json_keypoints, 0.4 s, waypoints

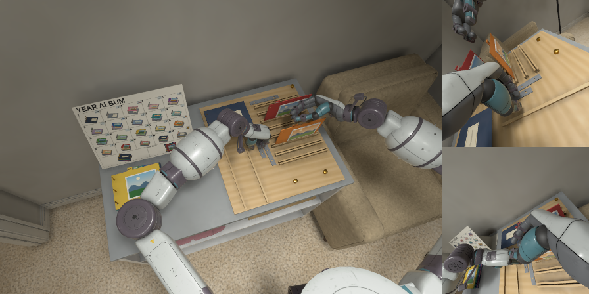R 798 -164 226, -6 94 -34, 94 -7 -34, 13, tips 22 41 153, 30 75 154, 6 75 155. L 788 -21 51, 0 0 -100, -11 99 0, 13, tips 21 -41 154, 30 -74 155, 6 -75 154. Base. Camera 320 239 1080, 43 -9 -90, -22 -98 0
{"right": {"points": [805.1, -276.9, 266.9, 782.9, -163.2, 231.5, 813.8, -165.4, 220.3], "thumb": [21.6, 41.3, 152.9], "index": [29.7, 74.5, 154.5], "middle": [5.5, 74.7, 154.7]}, "left": {"points": [787.8, -21.4, 170.7, 786.5, -4.5, 50.7, 790.2, -37.3, 50.6], "thumb": [21.4, -41.3, 153.5], "index": [29.7, -74.4, 154.9], "middle": [6.1, -75.1, 154.3]}, "base": [0.0, 0.0, 0.000]}

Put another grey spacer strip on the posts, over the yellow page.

{"right": {"points": [808.6, -379.4, 279.9, 785.1, -266.1, 244.1, 817.9, -265.8, 239.1], "thumb": [21.6, 41.2, 152.9], "index": [29.6, 74.8, 154.5], "middle": [5.5, 74.6, 154.7]}, "left": {"points": [790.4, -47.9, 168.2, 789.5, -31.8, 48.1, 792.3, -64.9, 48.3], "thumb": [21.2, -41.9, 153.1], "index": [29.7, -74.4, 155.0], "middle": [5.5, -74.3, 154.3]}, "base": [0.1, 0.0, 0.000]}
